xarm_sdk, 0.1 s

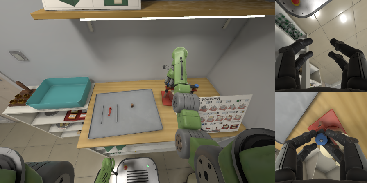R 632 -299 1065, 0 0 -100, 73 -69 0, 20, tips 18 -18 147, 18 18 147, -18 18 147, -18 -18 147. L 130 255 546, -9 24 -97, -83 51 21, 40, tips 18 28 147, 18 -28 147, -18 -28 147, -18 28 147. Base. Camera 109 -6 1620, 64 -4 -77, -7 -100 0
right.set_servo_cartesian([631.6, -298.6, 1065.3, 179.8, 0.2, 46.6])
right.set_gripper_position(135)
right.move_thumb(18.5, -18.2, 146.6)
right.move_index(18.4, 17.9, 146.5)
right.move_middle(-18.4, 17.7, 146.8)
right.move_ring(-18.4, -18.3, 146.9)
left.set_servo_cartesian([130.1, 255.0, 546.2, 167.9, 8.7, -123.3])
left.set_gripper_position(269)
left.move_thumb(18.4, 28.1, 146.7)
left.move_index(18.4, -27.8, 146.5)
left.move_middle(-18.4, -27.8, 146.5)
left.move_ring(-18.4, 27.7, 146.5)
base.move(0.0, 0.0, 0.0)

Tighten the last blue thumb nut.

right.set_servo_cartesian([631.8, -299.1, 1065.2, 179.8, 0.2, 77.6])
right.move_thumb(18.6, -18.3, 146.5)
right.move_index(18.4, 18.1, 146.6)
right.move_middle(-18.4, 17.8, 146.8)
right.move_ring(-18.4, -18.0, 146.6)
left.set_servo_cartesian([130.0, 255.2, 545.9, 167.8, 8.7, -123.3])
left.set_gripper_position(267)
left.move_index(18.4, -27.6, 146.7)
left.move_middle(-18.4, -27.6, 146.7)
left.move_ring(-18.4, 28.3, 146.7)
